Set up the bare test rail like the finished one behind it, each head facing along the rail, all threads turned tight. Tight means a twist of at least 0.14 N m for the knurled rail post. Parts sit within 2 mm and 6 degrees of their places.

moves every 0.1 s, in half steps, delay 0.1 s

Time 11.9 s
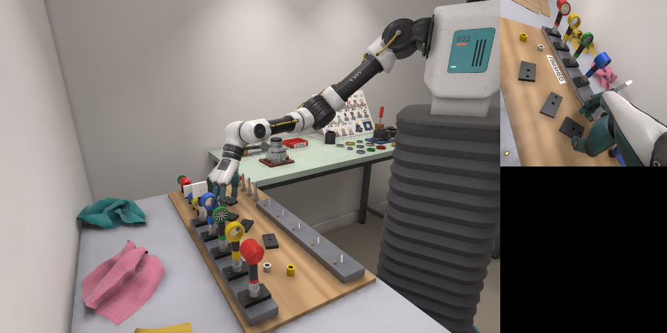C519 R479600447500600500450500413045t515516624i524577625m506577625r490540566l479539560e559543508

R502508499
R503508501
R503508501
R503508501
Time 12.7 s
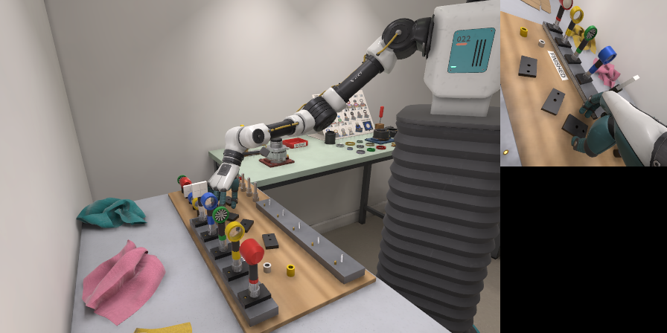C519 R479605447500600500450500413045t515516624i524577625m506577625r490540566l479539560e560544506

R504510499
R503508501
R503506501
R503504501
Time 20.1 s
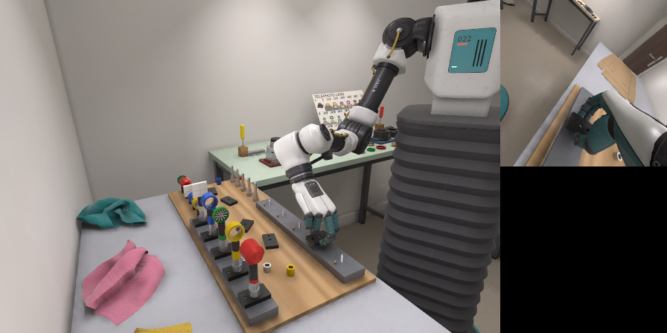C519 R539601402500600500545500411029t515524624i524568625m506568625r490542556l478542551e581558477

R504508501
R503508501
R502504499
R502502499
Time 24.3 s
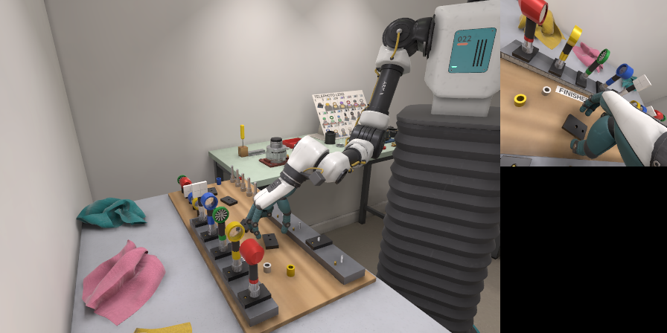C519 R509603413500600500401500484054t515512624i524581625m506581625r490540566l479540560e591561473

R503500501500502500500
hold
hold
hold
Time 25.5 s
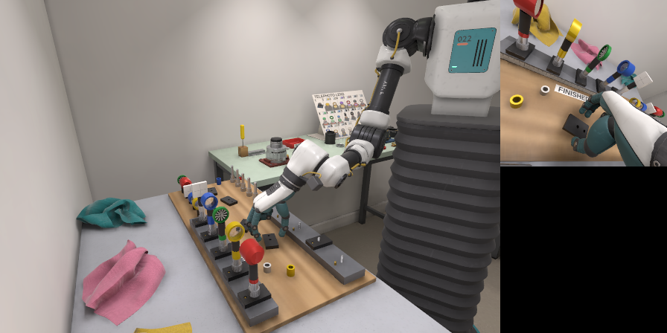C519 R509606413500600500401500487045t515516624i524576625m506577625r490540566l479540560e591561472

R503512501t500504500i500495500m500495500
Rt500504500i500496500m500495500
R504500499t500504500i500495500m500495500
Rt500505500m500495500
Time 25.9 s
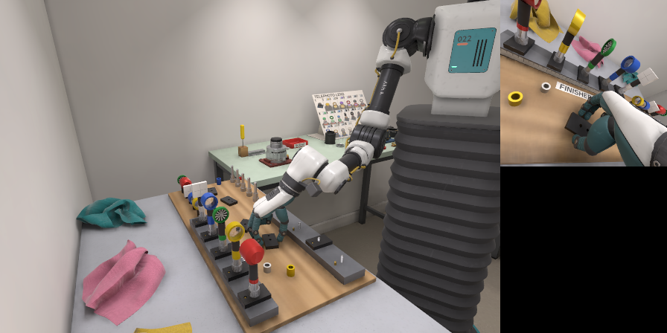C519 R509609413500600500401500488035t515520624i524571625m506571625r490540566l479540560e591561472

Rt500505500i500495500m500495500
R503500501t501503500i500499500m500499500
Rt501508498i499497499m500497498r500501498l500500499
Rt501514497i499495499m500495498r500500497l500500497
Rt502516496i499494498m500493497
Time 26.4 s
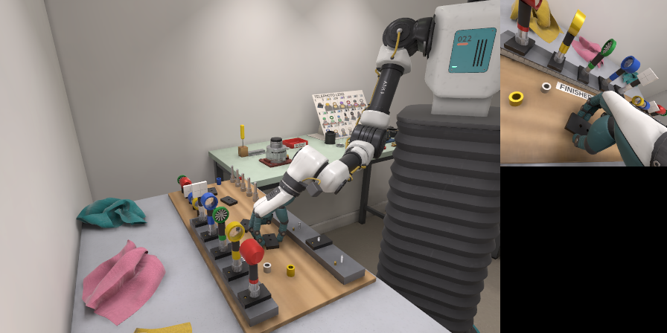C519 R509609413500600500401500488031t515521625i524568626m506568626r490540566l479540560e591561472

Ri499493499m500493498r500500497l501500497
Ri499493498m500492498r500500497l501501498
Rt501515497l501501498
R502494499r500500497l500500498
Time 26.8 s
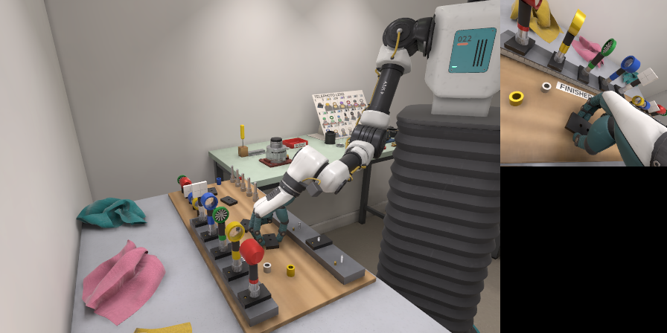C519 R509609413500600500401500488029t515523624i523567625m507567625r490540561l479540556e591561472

R504486499500498500500
R509468495500490500500r500500497l500500498
R519444489500478500500
R531426480501460502500
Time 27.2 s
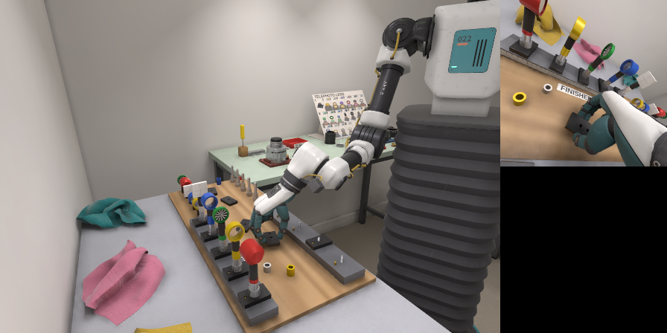C519 R510605412501600500401501483029t515523624i523567625m507567626r491540559l479540553e591561472

R546418469500440500500r499501499l500501498
R557426459500420500500
R567440451500406500500
R574462446500398500500r500501499l500501499
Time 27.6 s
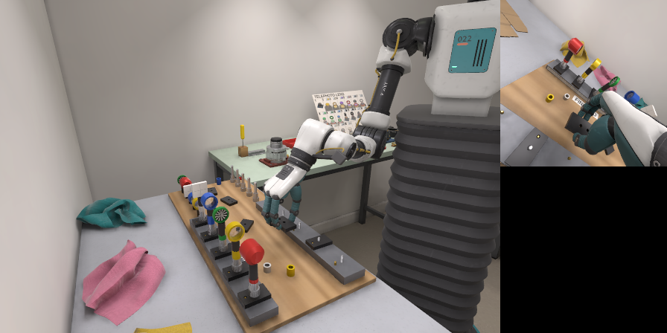C519 R519591405500600500418500443029t515523624i523567625m507567626r490541557l478541551e593562474

R577476443499394498500
R577488443499392498500
R577492443499392498500r500502499
R572496447499398498500
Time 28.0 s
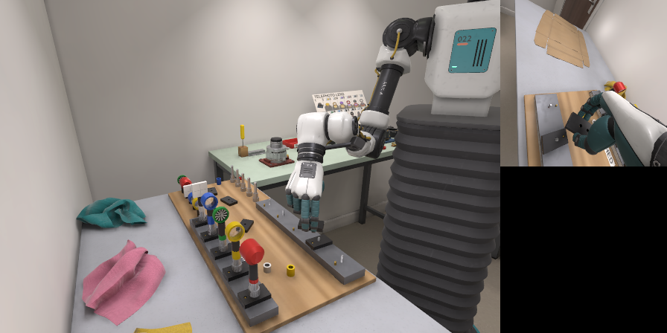C519 R534587394500600501477501403029t515523624i523567625m507567626r490542556l478542551e591561473

R564496454499412498500
R552496462499428498500
R538496474499450498500
R526496484499468498500
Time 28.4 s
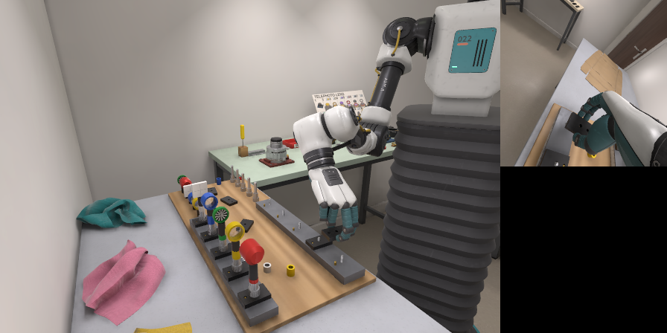C519 R544587387500600501529501404029t515523624i523567625m507567626r490543556l478542551e588557464

R514496493500484500500
R508496497500492500500
hold
hold
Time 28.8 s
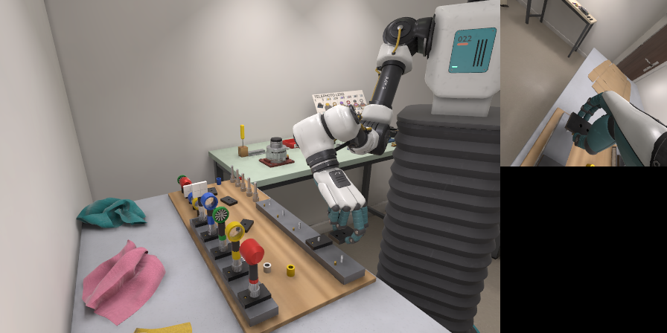C519 R547587384500600500544500410029t515523624i523567625m507567626r490543556l478542551e587555460

hold
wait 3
R502506499
R503518497
R503534497
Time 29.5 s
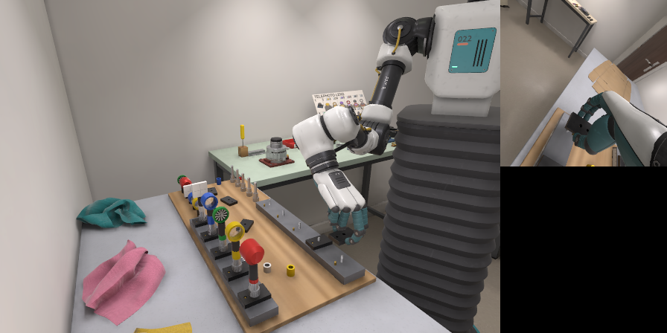C519 R547588384500600500544500410029t515523624i523567625m507567626r490543556l478542551e587555460

R504544499
R502540499
R502526499
R503510501
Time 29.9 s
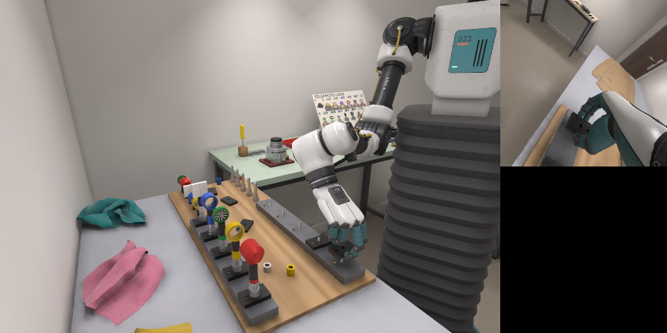C519 R547596383501600500544500410029t515523624i523567625m507567626r490543556l478542551e588555460

hold
hold
R502496499
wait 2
Rt500515497i500494499m499492497
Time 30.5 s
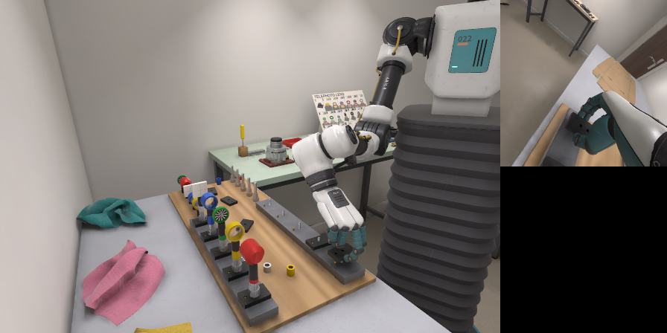C519 R547598383500600500544500410029t515523624i523567625m507567626r490543556l478542551e588555460

R504498501
hold
R503500501
R502502499
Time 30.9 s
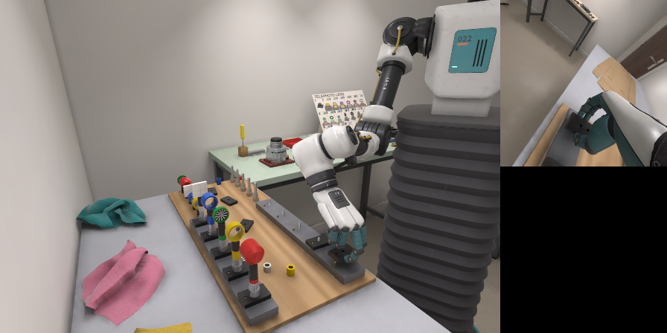C519 R548598383500600500544500410029t515523624i524567625m506567625r490543556l478542551e588555460

R502506499
R502508499
R503510501
R503510501
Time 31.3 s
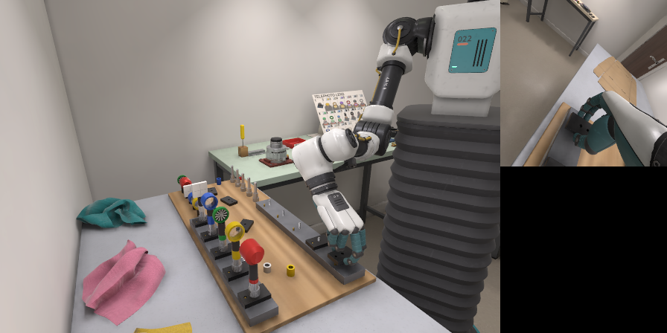C519 R547600383500600500544500410029t514523624i524567625m506567625r490543556l478542551e588555460

R503510501
R502508499
R502506499
R502504499
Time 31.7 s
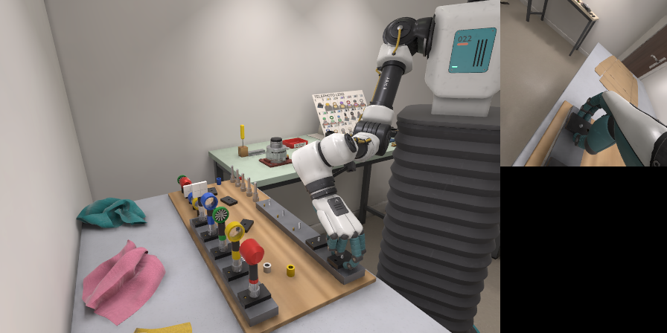C519 R547602383500600500544500410029t514523624i524567625m506567625r490543556l478542551e589555460

R503502501
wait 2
Rt500509498i500496499m500495498
Rt500502500i500499500m500499500
Rt500498500i500502500m500502500
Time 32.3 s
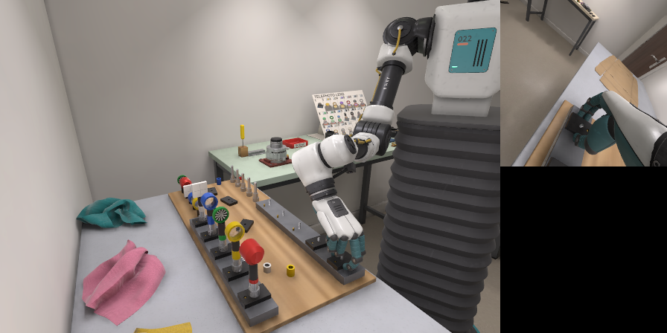C519 R547603383500600500544500410029t514523624i524567625m506567625r490543556l478542551e589555460

Rt500496500i500504500m500504500
Rt500493500i500510500m500509500r500499501l500499501
Rt500487500i500516500m500515500r500499502
Rt501487500i499516500r500498506l501498505
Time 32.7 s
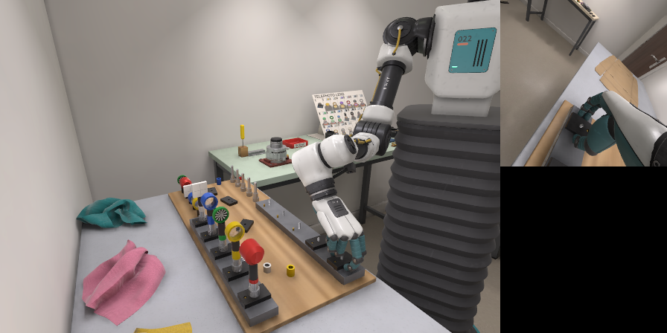C519 R547603383500600500544500410036t514520624i524571625m506571625r490543556l478542551e589555460

Rt501489499i499512499m500510500r500499504l500499504
Rt501499500r500499507l501498506
R504498501t500504500i500498500
Ri500495500r500499504l501499504
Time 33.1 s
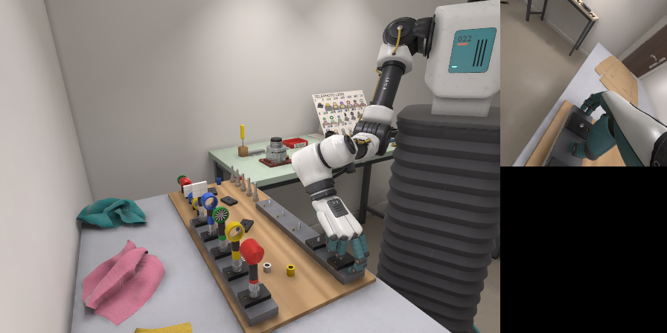C519 R547603383500600500544500410063t515507624i523587625m506583625r490541562l478540556e589555460

Rt500501500i500499501m500503500
Rt500506500i500497500m500497500l500500501
Rt500512499i500495500m500493499r500500497l500501498
Rt501515499i500492500m500491499l501500497
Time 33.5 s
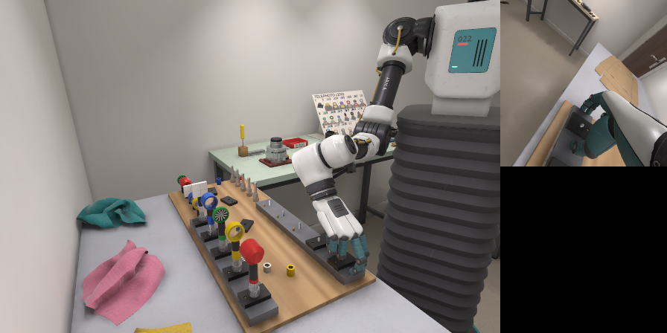C519 R547603383500600500544500410059t515511624i523585625m506585625r490540565l479539559e589555460

Rt501513498i500493499m500492499
Rt500504500i500496500m500498500r500500497l501501497
Rt499489501i500503500m500505501r500500502l500500502
R502496499t499486501i501505501r500501503
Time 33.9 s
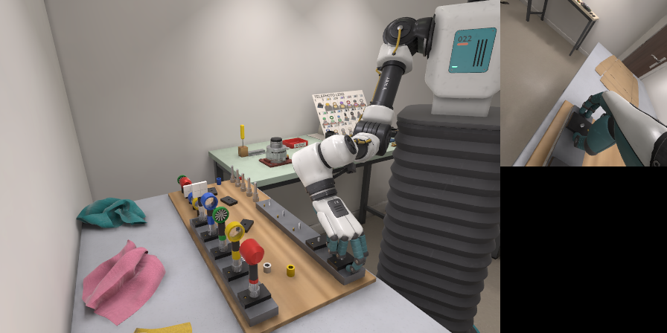C519 R547603383500600500544500410038t516523623i523577625m506575624r490540562l479539556e589555460

R502494499t499485501i501506501l500500504
R503488501t500489500i500502500r500500502l500500502
R503470501t500498500
R498460507t500503500i500499500
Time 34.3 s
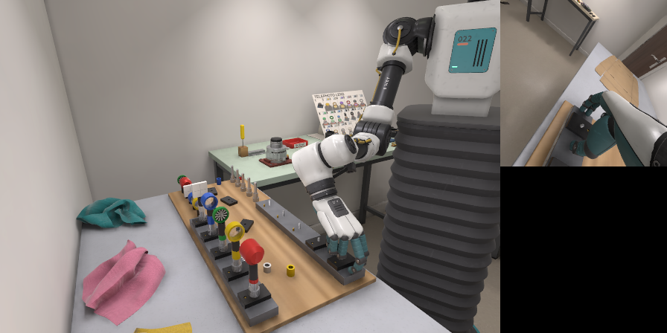C519 R547602383500600500544500410058t515508625i524582626m506581625r490541565l479539559e589555460

R489462517500506500500t500505500
R476474534500516500500
R460484554500526500500
R446490574500532500500t500501500
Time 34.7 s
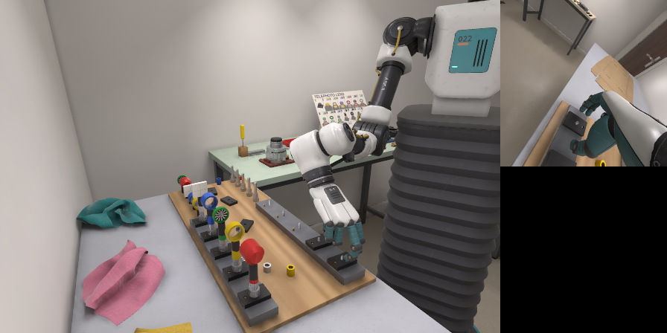C519 R546597386500600500542500409055t515511625i524581626m506581625r491540566l479539560e587556464

R432494590500540500500
R421496602500546500500
R419496607500548500500
R417496612500550500500
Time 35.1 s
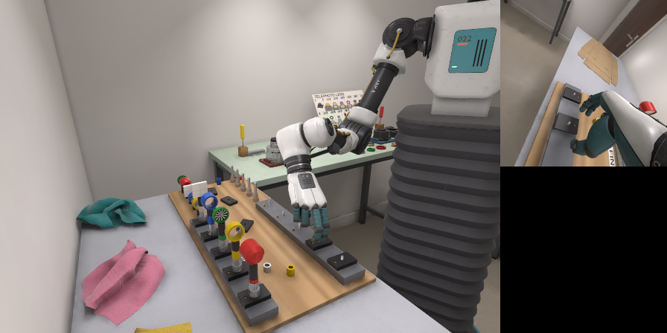C519 R532595403500600500514500401054t515512625i524581626m506581625r491540566l479539560e580559482

R417496612501552502500
R416498610501550502500
R416498610500550500500
R414498611500550500500
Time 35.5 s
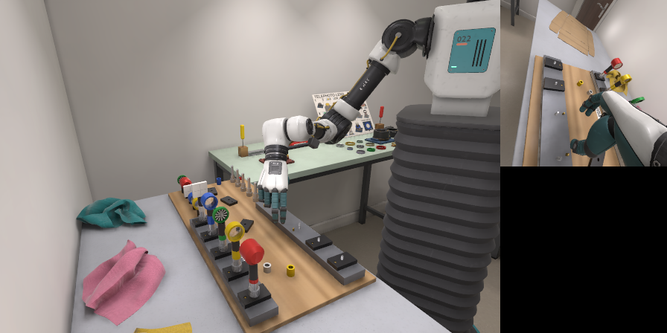C519 R514595426500600500480500402054t515512625i524581626m506581625r491540566l479539560e572554507

R415496608500550500500
R414496611501552502500
R416496610501552502500
R416498610501550502500
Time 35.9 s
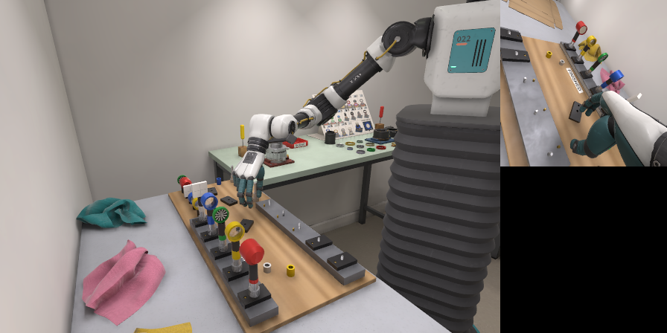C519 R497595448501600500447500415054t515512625i524581626m506581625r491540566l479539560e565542526

R416498610500550500500
R416498610500550500500
R415500608500550500500
R420508603501548502500
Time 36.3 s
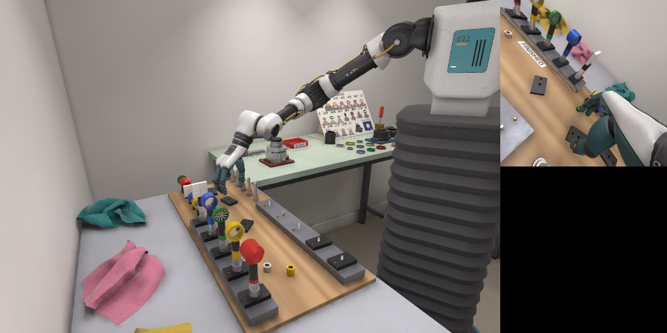C519 R479595470501600499421500438054t515512625i524581626m506581625r491540566l479539560e561530534

R429522593501544502500
R443532578503536501500
R459534557502528499500
R476526534502518499500
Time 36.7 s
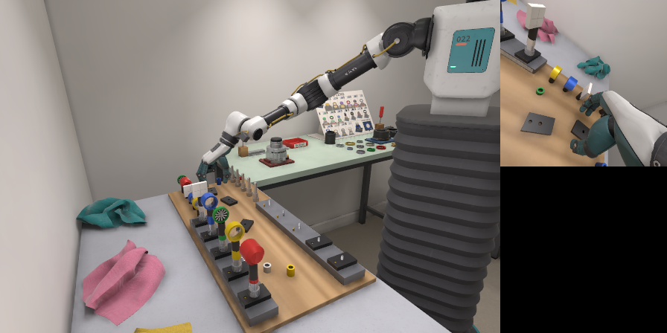C519 R465598488500600499407500462054t515512625i524581626m506581625r491540566l479539560e559531531

R491516516
R498508505501504502500
hold
hold
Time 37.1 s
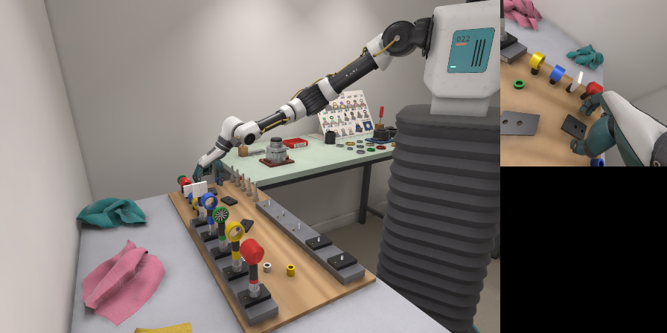C519 R460604495500600500404500473054t515512625i524581626m506581625r491540566l479539560e558534525

R504496499
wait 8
R504496499
hold
hold
R504500499t500505500i500495500m500495501
R506506498
